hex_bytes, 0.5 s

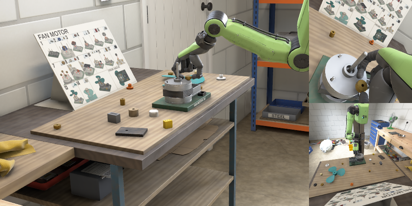R 101 392 1561, 0 100 0, -72 0 70, 11, tips 9 29 107, 27 65 109, 6 45 70, -10 42 62. Base. Camera 491, -1 29 96, 100 4 0

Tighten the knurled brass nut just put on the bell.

800802805800800800FFF8568677EE7C37957E0800800800800800800800800800
